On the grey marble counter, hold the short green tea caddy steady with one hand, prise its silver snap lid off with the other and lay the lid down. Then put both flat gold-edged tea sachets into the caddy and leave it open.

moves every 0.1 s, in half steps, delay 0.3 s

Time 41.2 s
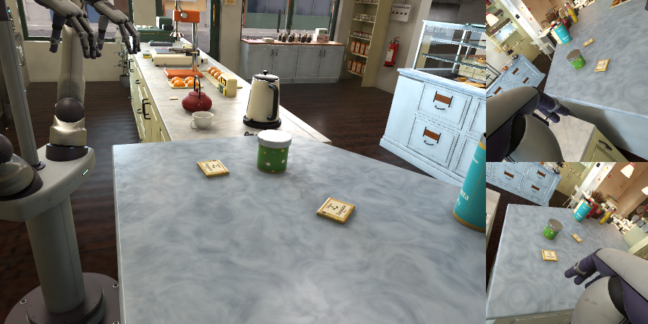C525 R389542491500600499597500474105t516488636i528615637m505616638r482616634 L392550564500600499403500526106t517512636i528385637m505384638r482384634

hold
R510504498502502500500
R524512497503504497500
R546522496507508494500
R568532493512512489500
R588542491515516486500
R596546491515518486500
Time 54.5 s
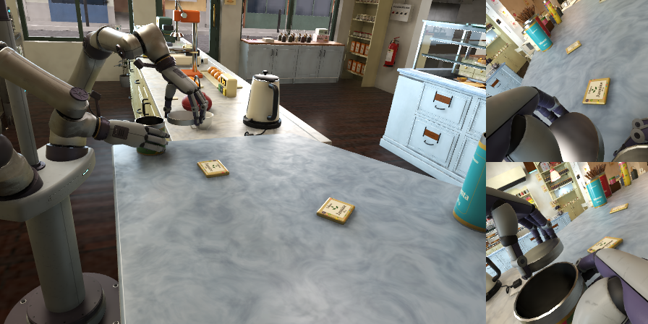C525 R433606506528548583595500468097t517495637i528609639m506609638r483607634 L460594515500600500407500536093t516501638i528392638m505391638r483395634

R499498496 L513554505500502498500
R494494483 L506532501
R488490466 L502518502
R483486449 L498510500
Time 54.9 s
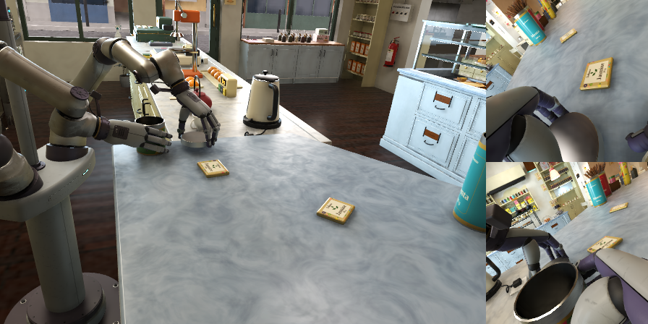C525 R433606506528548583595501468105t516488636i528614637m506616638r482616634 L466610517500600500407499538093t516501638i528392638m506391638r483395634

R481484441
R482484447
R488490462
R493494479
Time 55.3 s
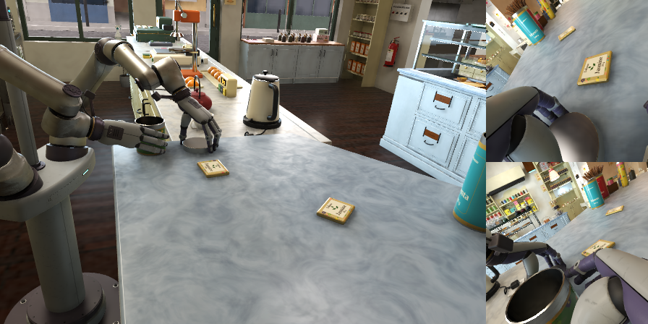C525 R430604499528548583595501468105t516488636i528615637m505616638r482616634 L468614518501600500408501539093t517501638i528392638m506392638r483395634

hold
hold
R504502499497496503500 L500508500t502475501i499517502m500509500
R509502494493492506500 L500506500t501489501i499508501m500504500
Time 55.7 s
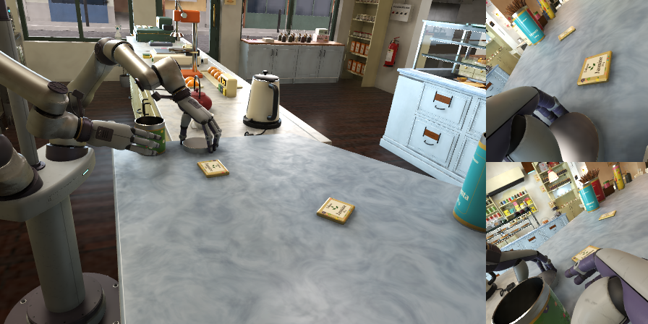C525 R427602490528548583595501468105t516488636i528615637m506616638r482616634 L468614518501600500408501539093t517501638i528392638m506391638r483395634

R516502488488488511500 L500504500t500501500i500499500m500499500
R519502484481484516500 L500502500m500498500r500499500
R524504480476482520500 L500500500t500501500i500498500m500498500r500498500
R526502478473484518500 L498498500t500501500i500501501m500497500r500497500
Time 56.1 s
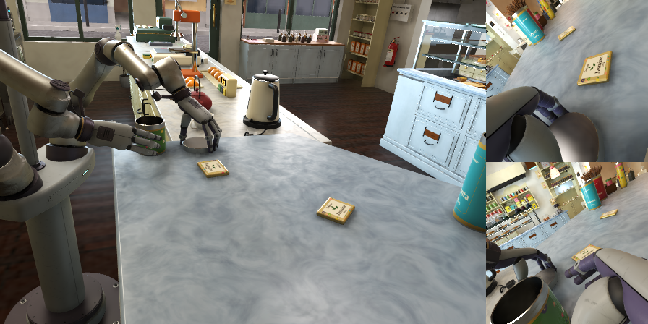C525 R428602490525551583595502470105t516488636i528615637m505616638r482616634 L468614518501600500408501539094t517502638i528392638m505392638r483395634

R526504480471486519500 L500490500t500502500i500500501m500496500r500495500
R524504480469488517500 L498478502t500506499i500497499m500494500r499493500
R526504480466490514500 L497462507t500506499i500496499m500496500r499493500
R524504480466492512500 L495448513500498500500
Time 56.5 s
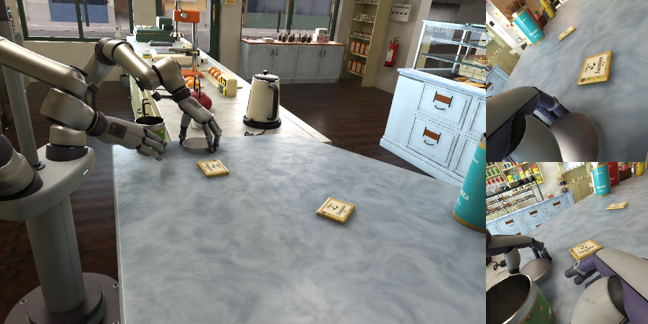C525 R432603485507566575598511481105t516488636i528615637m505616638r482616634 L468614518500600500408500539099t517505637i528389638m506389638r483393634

R524504480463494510500 L489448535500494500500
R522504481462496506500 L480456558500490500500t500501500i500499500r500499500
R521504483464496502500 L472462580500486500500
R520506481463498500500 L467468591500484502500
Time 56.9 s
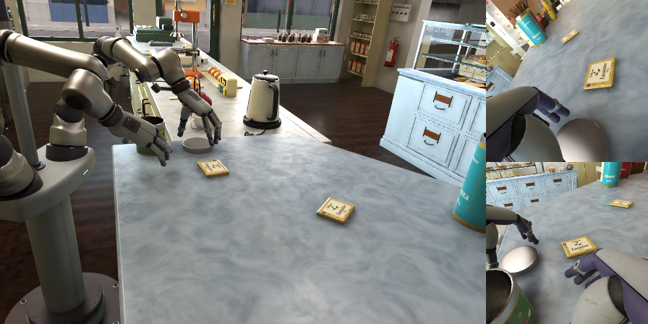C525 R437605480493582557597519485105t516488636i528615637m506616638r482616634 L467606519500600500408500538106t517511636i528386638m505384638r482385634

R520508481463500498500 L465470595500484502500
R520508481462500494500 L465470595500484500500
R517506484465500489500 L466470597500484500500
R515504486469500488500 L466470597500484502500
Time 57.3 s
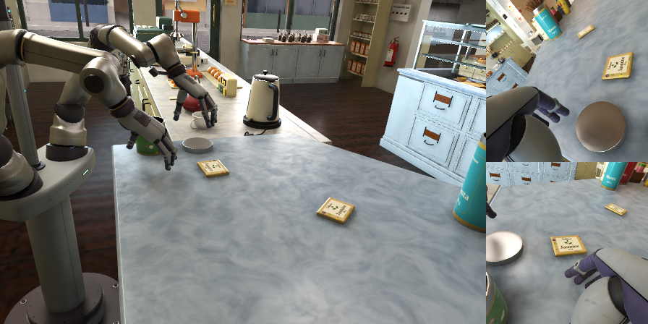C525 R441606475489594533597518483105t516488636i528615637m506616638r482616634 L461598535500600500404500529106t517512636i528385637m505384638r482384634

R512504489477500491500 L465470595502484502500
R509504494484500493500 L465470595502482500500
R503502495 L465470595500482500500
L467472595500484502500
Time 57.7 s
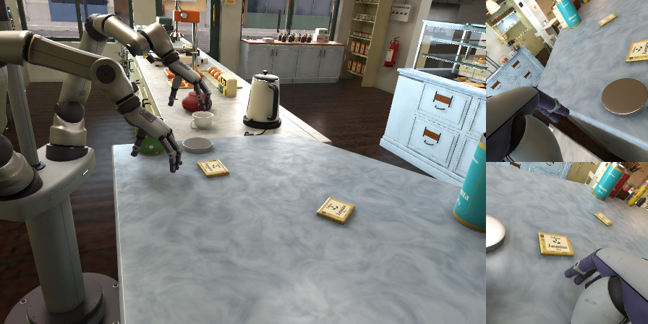C525 R446608469495600506598506479105t516488636i528615637m505616638r482616634 L453591559500600499401500516106t517512636i528385637m506384638r482384634

L469472591500486502500
L471474582502486500500
L477482564502490500500
L486488540500494502500
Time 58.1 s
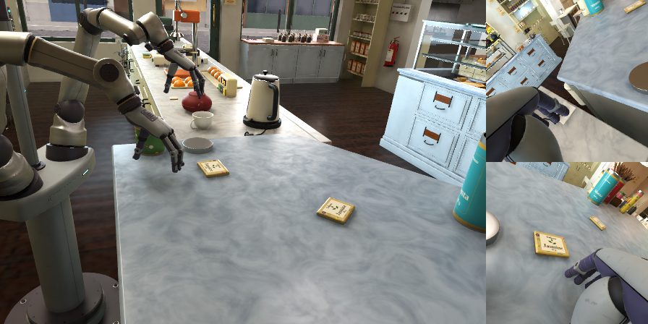C525 R447608468497600501598503479105t516488636i528615637m506616638r482616634 L447585577500600499400500504106t517512636i528385637m506384638r482384634

L494494518500496502500
hold
L500500500
hold
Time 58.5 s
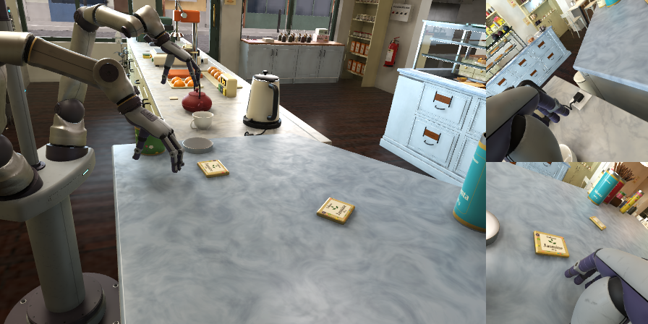C525 R447608468497600501598503479105t516488636i528615637m505616638r482616634 L442581591500600499400500497106t517512636i528385637m506384638r482384634

Rt513492497i501507497m500510498r499509497
Rt512482493i501506498m500513497r499513496
Rt511483492i501506497m500513496r499513495
Rt508488494i501506498m500511497r499512494
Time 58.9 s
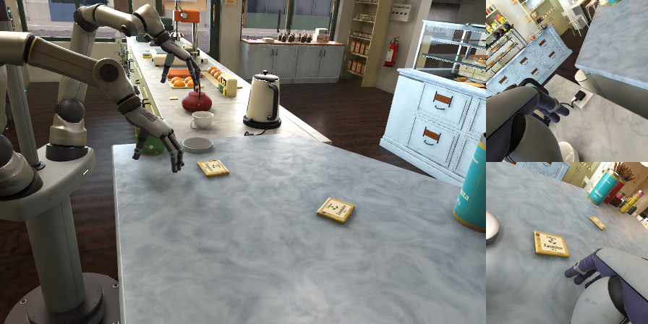C525 R447608468497600501598503479105t517488636i528615637m505616638r482616634 L441581592500600500400500496106t517512636i528385637m506384638r482384634

Rt509494496i501506497m500508498r499512494
Ri501506497m500506498r499510494
Rt511498497i501506497m500505498r499508496
Rt511499498i501506497m500505499r499506497
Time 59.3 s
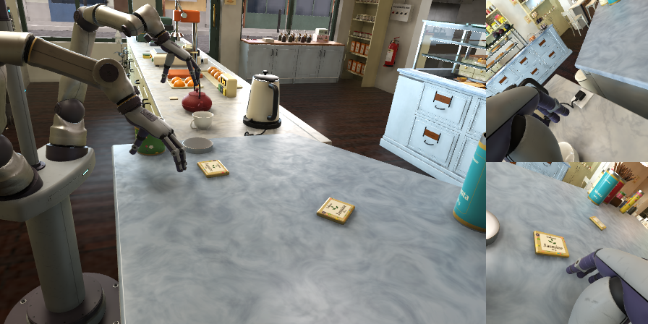C525 R447608468497600501598503479105t534470628i529625633m505634634r481635626 L441581592500600500400500496106t517512636i528385637m506384638r482384634

Rt511500498i501506497r500504498
Rt511499497i501505497m500503500r500504498
Rt513498495i501505497m500504499
Rt513497494i500504497m500503499
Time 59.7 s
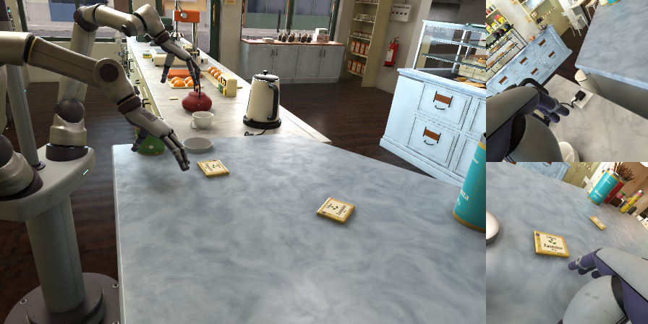C525 R447608468497600501598503479105t545471627i530631630m506639632r480643622 L441581592500600500400500496106t517512636i528385637m506384638r482384634

Rt513497493
Rt510497494
Rt517512497i500504497m500502499r500500499
Rt532555493i501509493m500509495r500503497
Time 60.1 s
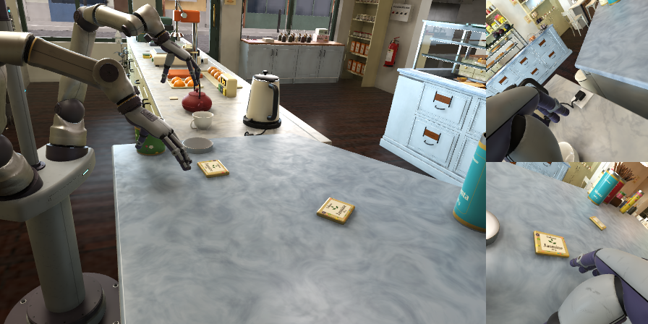C525 R447608468497600501598503479105t561473623i531637626m505643631r479646620 L441581592500600500400500496106t517512636i528385637m506384638r482384634

Rt527600478i502518484m500519488r499508493
Rt489621465m500520486r499510491
Rt464593469i501508491m500514488r499510490
Ri500503496m500509490r499507492
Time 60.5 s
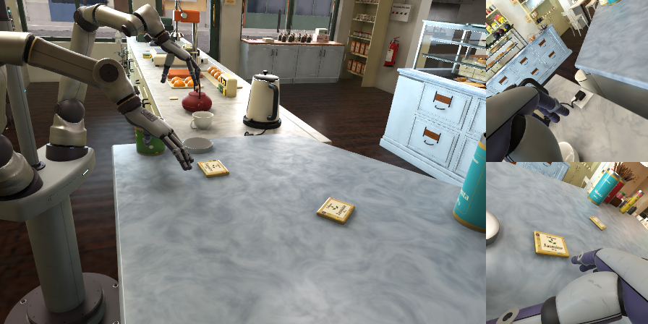C525 R447608468497600501598503479105t599521613i532647618m505653626r479650617 L441581592500600500400500496106t517512636i528385637m506384638r482384634

Ri500503496
Rt491504499i500503496
R500502500498500500500t496502500
R500506500495500503500i500501499
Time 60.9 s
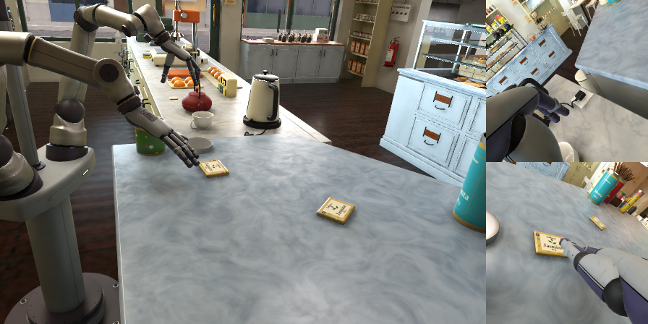C525 R447608468497600501598503479033t567612582i533656609m506668613r478659607 L441581592500600500400500496106t517512636i528385637m506384638r482384634

R502514502492500508500
R504526501489498515500
R506536501487498517500
R515536501488498513500
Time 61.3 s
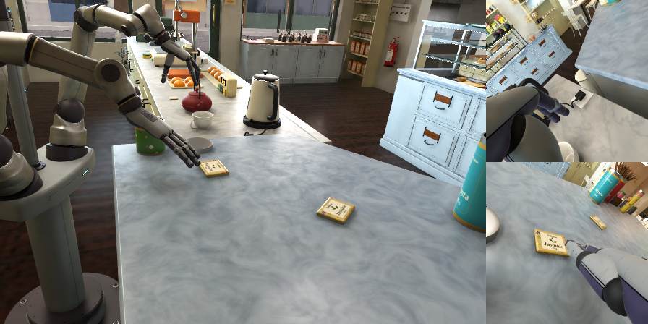C525 R447609468495600499598504478033t561614582i533658606m505670611r478660606 L441581592500600500400500496106t517512636i528385637m506384638r482384634

R523528501492500508500
R533518503
R546510504
R550504505
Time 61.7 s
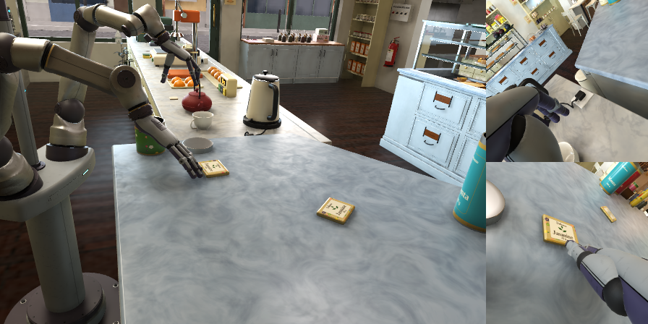C525 R449616468485598490597513479033t561614582i533659606m506670611r478660606 L441581592500600500400500496106t517512636i528385637m506384638r482384634

R551502507
R550500514
R551500520
R548500522
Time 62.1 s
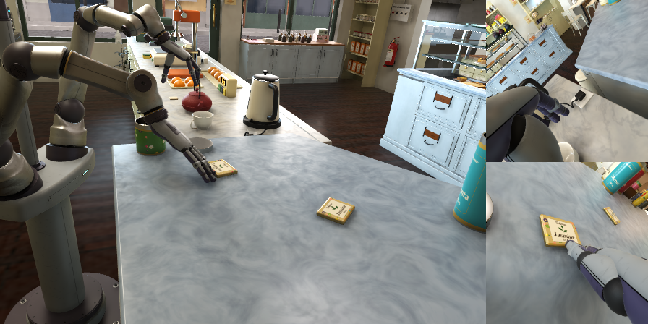C525 R460618469484598490597513478033t561614582i534659605m506670611r478660606 L441581592500600500400500496106t517512636i528385637m506384638r482384634

R542496522
R526486515
R511476512
R492470520500502500500
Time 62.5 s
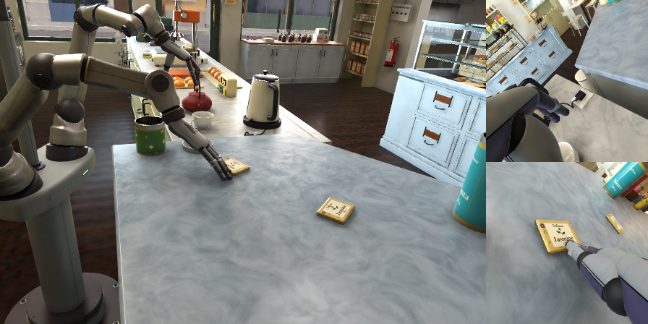C525 R469618473484598490597513478033t561614582i533659605m505670611r478660606 L441581592500600500400500496106t517512636i528385637m505384638r482384634

R477472534502506502500
R464478551502510502500
R457486567502512502500
R456492573504512501500
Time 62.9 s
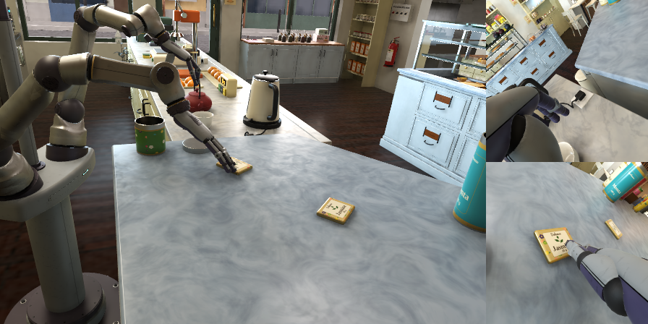C525 R470613477484598490596514477033t561614582i533659605m505670611r478660606 L441581592500600500400500496106t517512636i528385637m506384638r482384634

R461494566505512503500
R470496550503510503500
R481498533502506502500
R489500515
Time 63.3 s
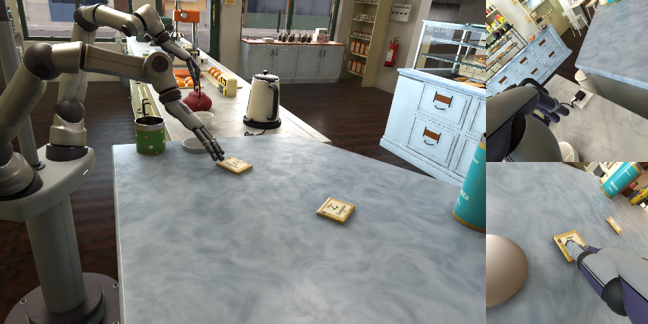C525 R461610491482598494594515469033t561614582i533659605m505670611r478660606 L441581592500600500400500496106t517512636i528385637m506384638r482384634

hold
R500500500
hold
R502500502
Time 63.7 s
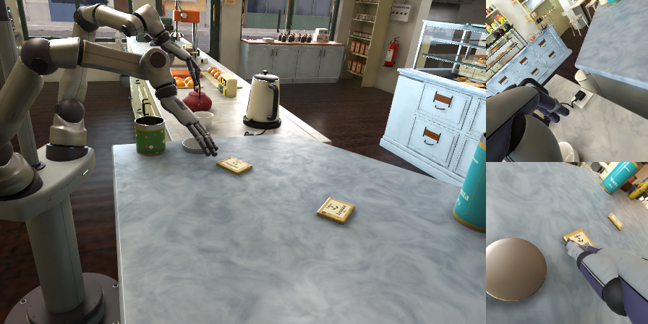C525 R457609497481598496593516466033t561614582i533659606m506670611r478660606 L441581592500600500400500496106t517512636i528385637m506384638r482384634

R508502507498506498500
R515506513495512497500
R529510520490518494500
R540512526488526490500
R546514533487532488500
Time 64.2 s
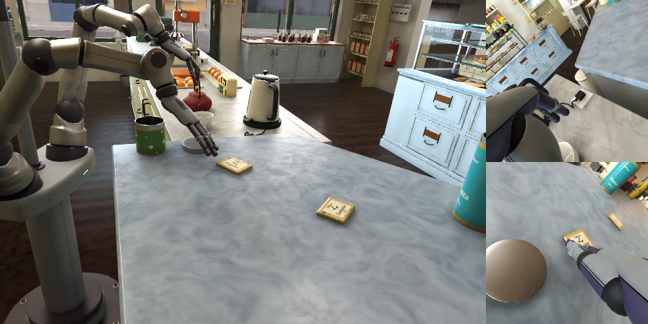C525 R458610498482598496592515463033t561614582i533659606m506670611r478660606 L441581592500600500400500496106t517512636i528385637m506384638r482384634

R546516535485534489500
R548518535485532489500
R546516533485530489500
R536520525488524490500
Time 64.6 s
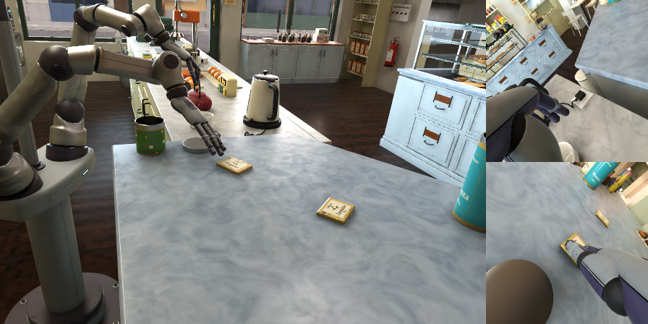C525 R466612503486599491584507447033t561614582i533659606m506670611r478660606 L441581592500600500400500496106t517512636i528385637m505384638r482384634

R523524520492516493500
R512520510
R505516503
R502506498
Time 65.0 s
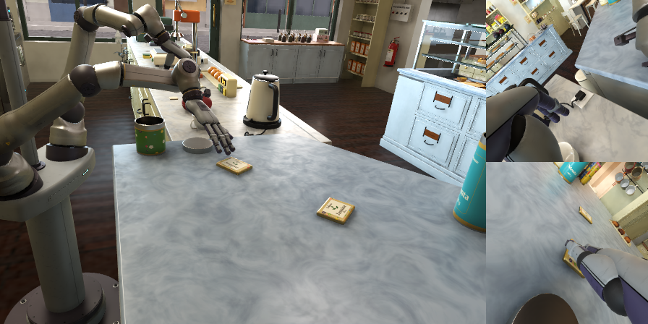C525 R476616510491598483569494428033t561614582i533659606m506670611r478660606 L441581592500600500400500496106t517512636i528385637m506384638r482384634

hold
hold
hold
Ri500499502m500496505
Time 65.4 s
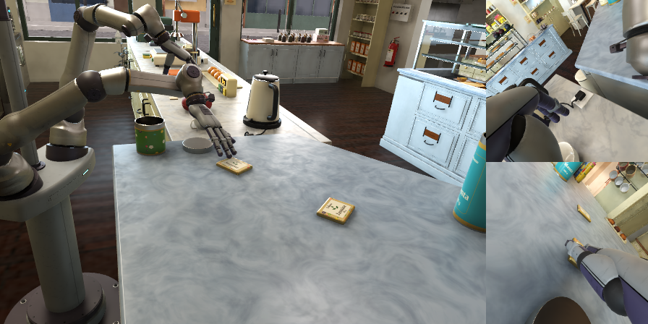C525 R477619510492598483568493427033t561614582i533659606m505670611r478660606 L441581592500600500400500496106t517512636i528385637m506384638r482384634

hold
Ri500498503m500496505
Ri500496504m500496504
Ri500496504m500496504
Ri500496504
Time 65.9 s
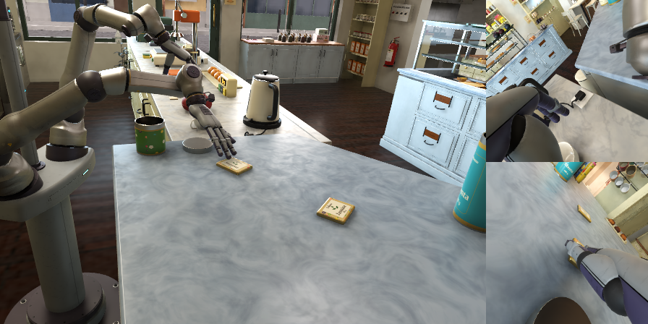C525 R477619511492598483568493427031t561614582i533658607m506666615r478660606 L441581592500600500400500496106t517512636i528385637m505384638r482384634

Ri500499502m500497503
Ri500499502
Ri500499502
Ri500496504
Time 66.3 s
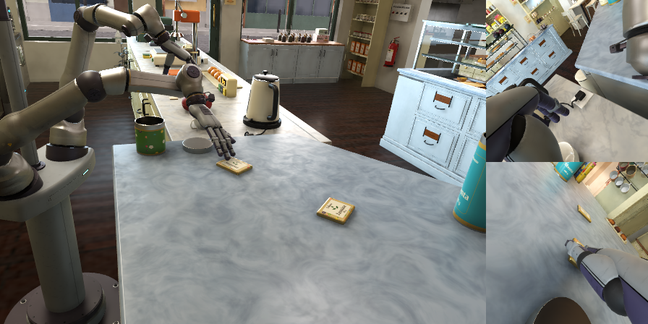C525 R477619510492598483568493427026t561614582i533653612m505662620r478660606 L441581592500600500400500496106t517512636i528385637m505384638r482384634

hold
Ri500496504
Ri499496504
R502502498498500500500
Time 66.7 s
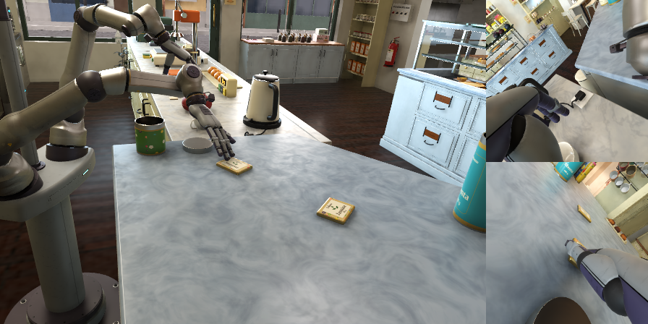C525 R477619510492598483568493427024t561614582i532651615m506661621r478660606 L441581592500600500400500496106t517512636i528385637m506384638r482384634

R502502491498498500500
R506502480498494502500i500499500
R509502467500488502500i500501499
R511502459500484502500
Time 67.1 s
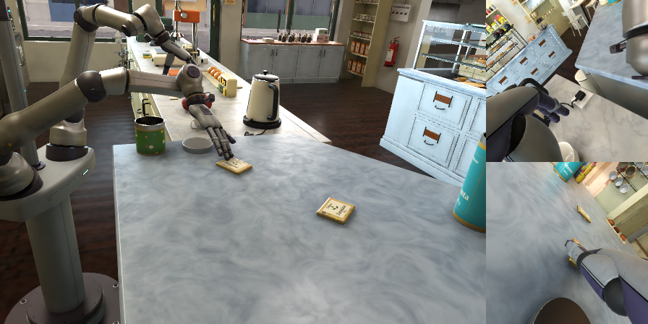C525 R478619510492598482568492427023t561614582i532647618m506661621r478660606 L441581592500600500400500496106t517512636i528385637m506384638r482384634

R512500452503482503500i500502498
R514500452502480502500i500501499
R514500450500480500500
R514502450500480498500i500498502
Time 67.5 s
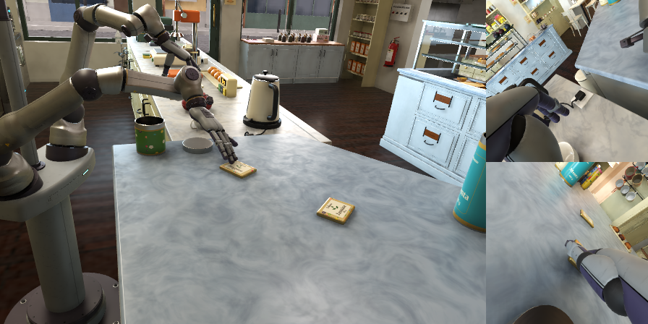C525 R480619503492598481575493434023t561614582i532648617m506661621r478660606 L441581592500600500400500496106t517512636i528385637m505384638r482384634

R515502448500480498500i499496504
R515502448501482496500
R515504448501480496500i500496504
R518508449501480494500i500498502
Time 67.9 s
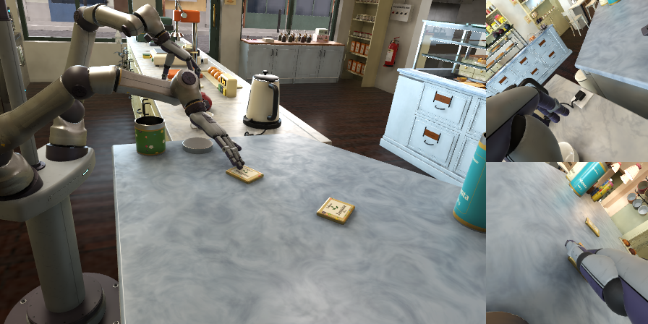C525 R483619492495598480584493447024t561614582i532649617m506661621r478660606 L441581592500600500400500496106t517512636i528385637m506384638r482384634

R522510450500480492500i500499500
R524512452500480490500i500502499
R529514455501480487500
R532516460501482485500
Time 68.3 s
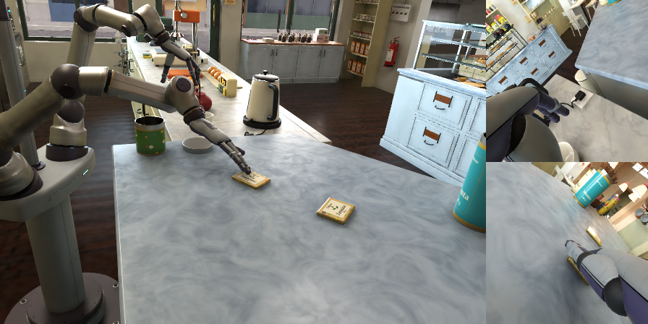C525 R487620481503598479591489460022t561614582i532646619m505661621r478660606 L441581592500600500400500496106t517512636i528385637m506384638r482384634

R535514464501484485500
R539514471502486483500i500501500
R544516478504488483500
R546516484504490483500i500501499
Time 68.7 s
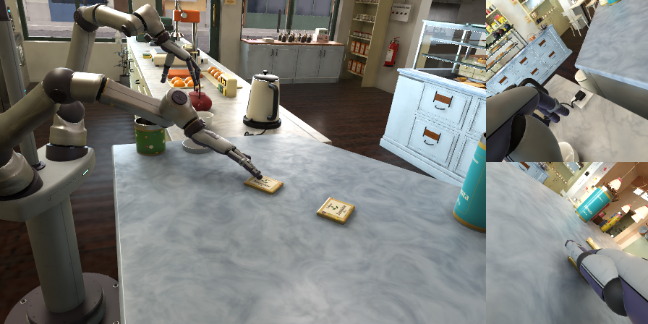C525 R494622471516597480594480474023t561614582i532648617m506661621r478660606 L441581592500600500400500496106t517512636i528385637m505384638r482384634

R548514485502490481500
R546514488502492483500
R545512490503494485500i500501499
R541510493503496487500
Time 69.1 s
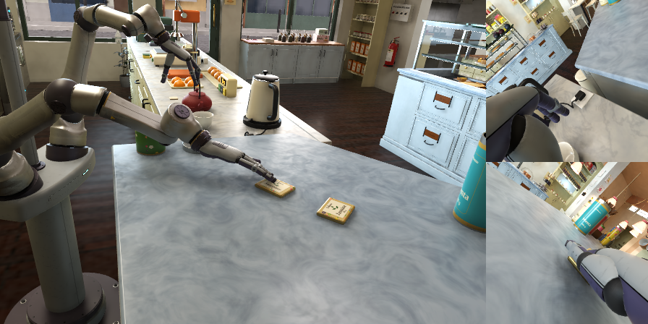C525 R504625467529594484593468482024t561614582i532649616m506661621r478660606 L441581592500600500400500496106t517512636i528385637m505384638r482384634

R540510493503498487500
R538508496503498487500
R536508494502498489500m500500499
R534506495502500491500
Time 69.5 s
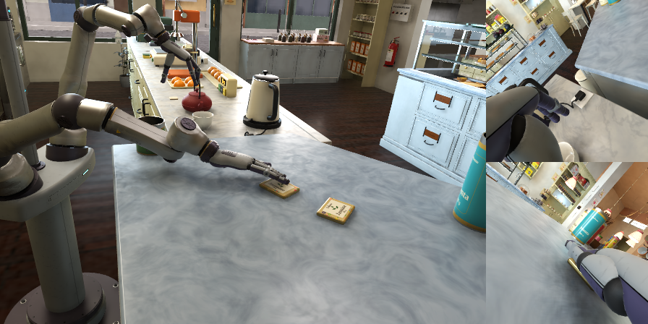C525 R513628465539591487590459485024t561614582i532650615m505661621r478660606 L441581592500600500400500496106t517512636i528385637m506384638r482384634

R530504498503500493500m500499501
R526504498501500494500m500496503
R520502498501500494500
R516502497m500498501
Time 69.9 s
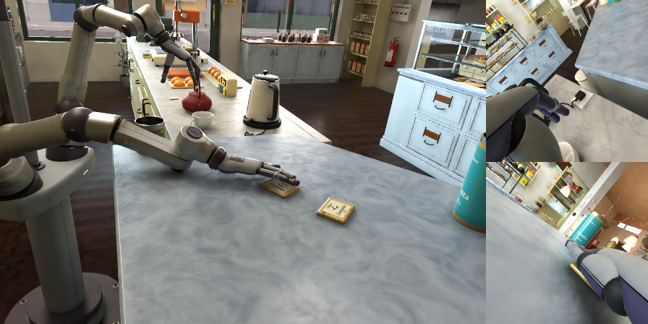C525 R521629464546588489587453485024t561614582i532650615m505661620r478660606 L441581592500600500400500496106t517512636i528385637m505384638r482384634

R510500498500500498500m500498502
R506502501m500497502
hold
R502500502m500499500
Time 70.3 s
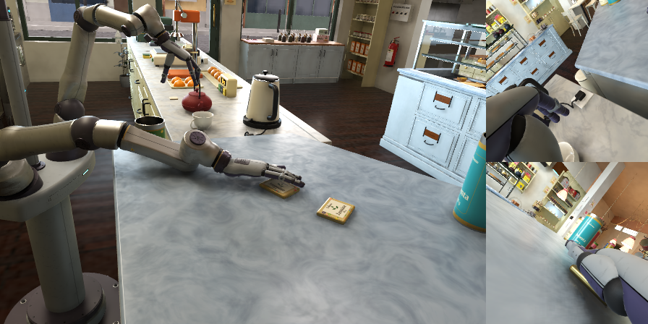C525 R525630464549587490585450485022t561614582i532650615m505657623r478660606 L441581592500600500400500496106t517512636i528385637m505384638r482384634

hold
hold
R498494500
R494490501m500500501
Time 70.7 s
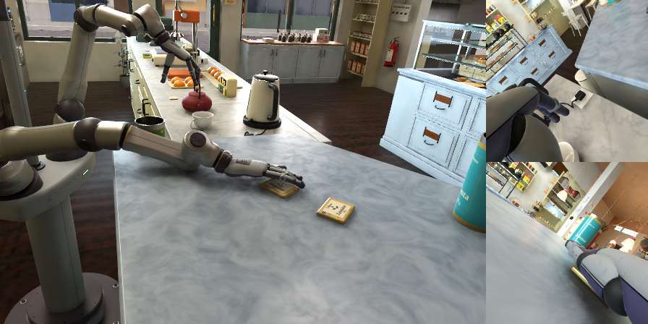C525 R525630464549587490585450485021t561614582i532650615m505654625r478660606 L441581592500600500400500496106t517512636i528385637m506384638r482384634

R488482503500500502500
R482478504501498504500
R469472507504498507500
R457476509508498508500
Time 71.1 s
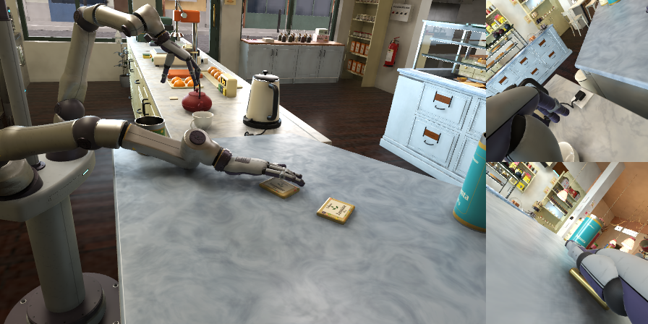C525 R524629464549587490585450485021t561614582i532650615m506655625r478660606 L441581592500600500400500496106t517512636i528385637m505384638r482384634

R448480515512496510500
R442490517517496513500
R443492521519494512500
R449498519521494510500
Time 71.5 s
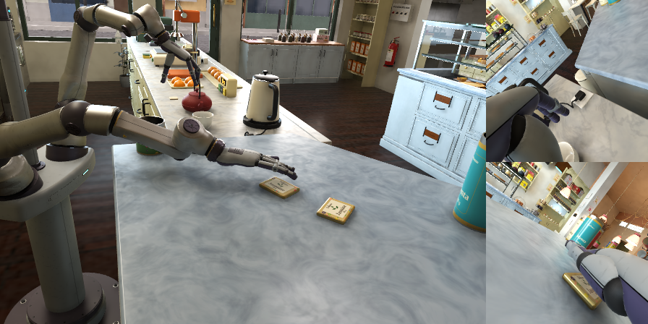C525 R516623466544590495588456484021t561614582i532650615m505655625r478660606 L441581592500600500400500496106t517512636i528385637m506384638r482384634

R463500516516496507500
R476502511511496506500
R485502507
hold
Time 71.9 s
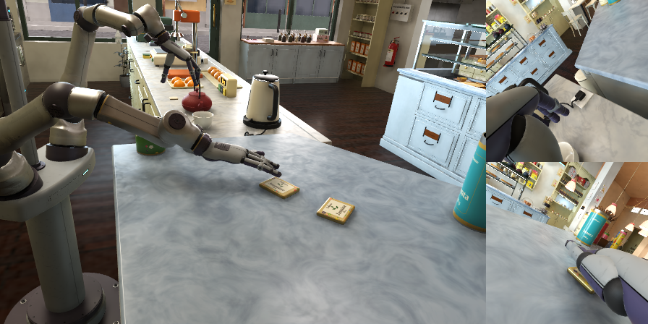C525 R506622470538592508591463482021t561614582i532650615m506655625r478660606 L441581592500600500400500496106t517512636i528385637m506384638r482384634

hold
hold
Ri500504496m500505496r501493508
hold
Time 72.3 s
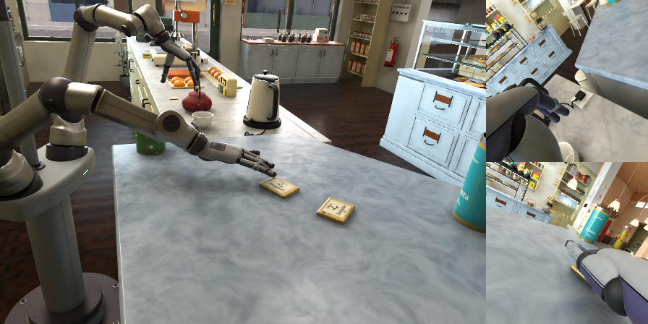C525 R504622472537592512592466482021t561614582i532650615m505655625r478660606 L441581592500600500400500496106t517512636i528385637m506384638r482384634

Ri500504496
Ri500504496
hold
hold
hold
